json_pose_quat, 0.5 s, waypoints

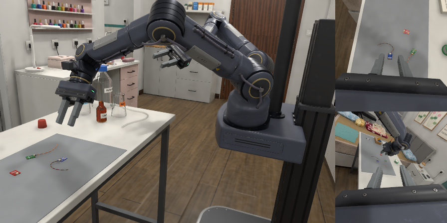R 406 138 279, 43 88 -20, 78 -25 58, 41. L 558 487 118, -2 59 -81, 100 4 0, 32. Camera 10 1087 412, 33 -89 -31, -93 -36 5
{"right": {"position": [0.406, 0.138, 0.279], "rotation": [0.151, -0.496, -0.595, -0.614], "gripper": 0.041}, "left": {"position": [0.558, 0.487, 0.118], "rotation": [0.222, -0.660, -0.685, -0.215], "gripper": 0.032}}

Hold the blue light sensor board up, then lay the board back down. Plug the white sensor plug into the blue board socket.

{"done": true}
